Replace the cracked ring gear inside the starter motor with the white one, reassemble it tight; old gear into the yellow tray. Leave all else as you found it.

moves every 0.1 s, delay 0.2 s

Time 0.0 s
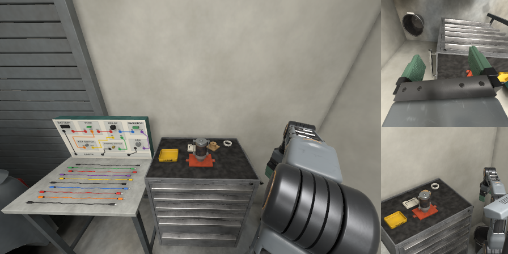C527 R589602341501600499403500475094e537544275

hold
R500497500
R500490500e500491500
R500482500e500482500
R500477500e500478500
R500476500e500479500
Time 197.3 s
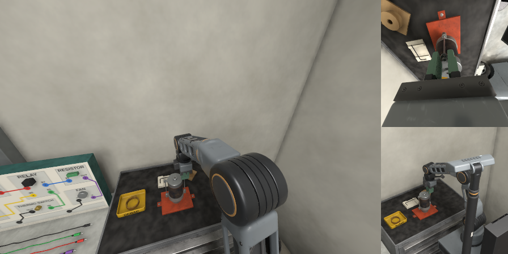C527 R490624359500600500525499403016e520546286

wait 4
R500500500
R500500501
R500500501500503500500
R500500502500522500500
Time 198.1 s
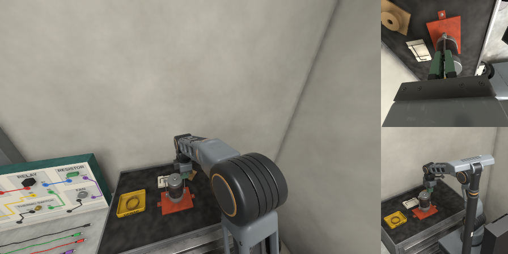C527 R490624359500600500525499403007e520546286

R500500502500542499500
R500500502500552499500
R500500502500554500500
R500500502501554500500
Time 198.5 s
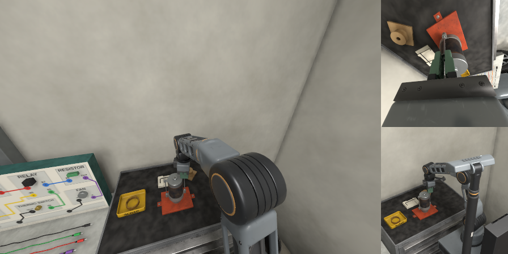C527 R490624359501600499485499401007e520546286

R500500502501554500500
R500500502500554500500
R500500502500553500500
R500500503500554499500
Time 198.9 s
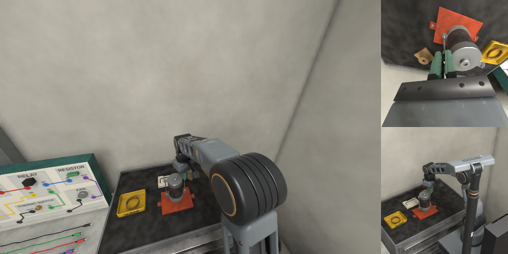C527 R490625359501600499419500442007e520546286

R500500503501555499500
R501500503501554499500
R501500503501553500500
R501500503501554500500
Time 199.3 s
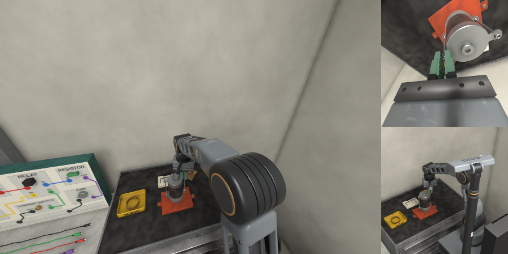C527 R490625359501600499401501517007e520546286

R501500502501554500500
R502500503500554499500
R502500502500554499500
R501500502501555499500
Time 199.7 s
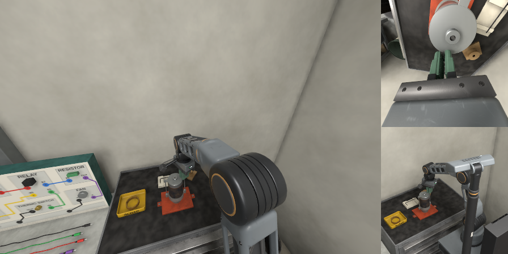C527 R490625359500600499442501582007e520546286

R502500502501554499500
R502500502500554499500
R501500502500554500500
R501500502501554499500
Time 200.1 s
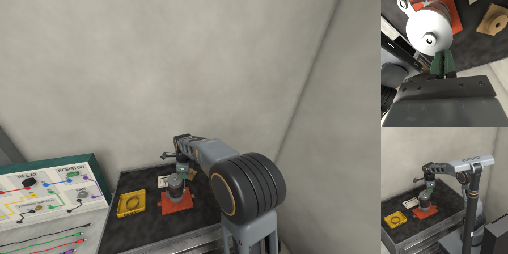C527 R490625359501600499518501598007e520546286

R501499502501550499500
R501498501500532500500
R501497501500513500500
hold
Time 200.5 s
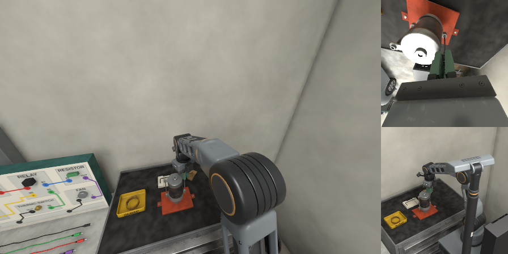C527 R490625359501600499579500561007e520546286

hold
R501498501
R501499501501500500510
R501500501501500500506
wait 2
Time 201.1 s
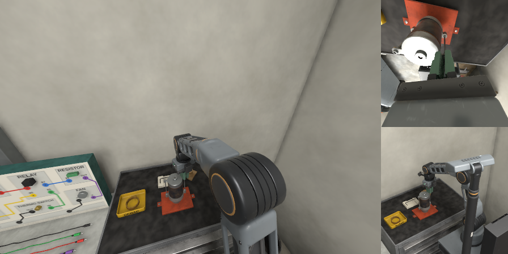C527 R490625359501600499582500557007e520546286

hold
hold
R500500500500496500500
R500500500500477500500
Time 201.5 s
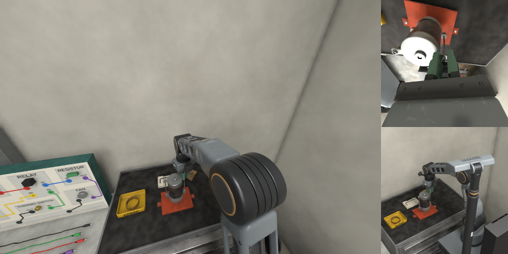C527 R490625359501600500582500557013e520546286

R500500500500456500500
R500500500500446500500
R500500500500445500500
R500499500500443501500
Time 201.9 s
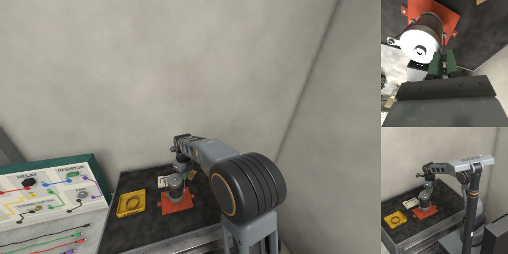C527 R490625359501600500559500581013e520546286

R500499500500443501500
R501500500500444500500
R500500500500444500500
R500500500500444500500
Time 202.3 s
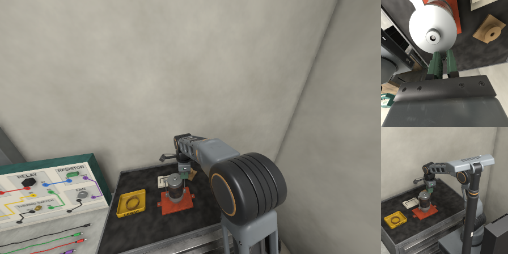C527 R490624359500600500480500598013e520546286

R500500500500444500500
R500500500500444500500
R500500500500444501500
R500500501500444501500
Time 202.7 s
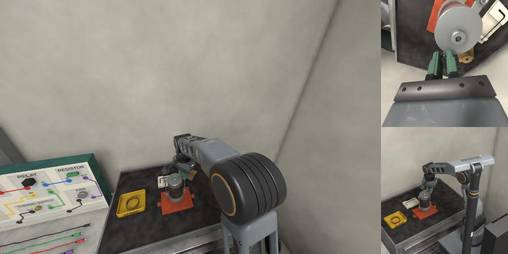C527 R490625359501600500415501552013e520546286

R500500500500444500500
R500500500500444500500
R500500500500444500500
R501500500500444500500
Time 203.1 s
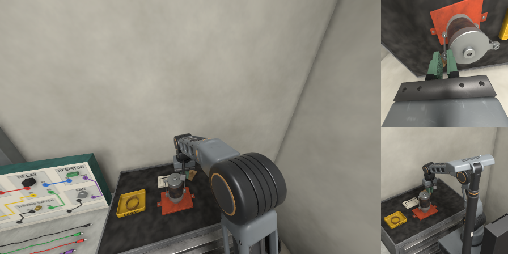C527 R490625360501600500404500471013e520546286

R500500500500443500500
R500500500500444501500
R500500500500444501500
R500500500500444500500
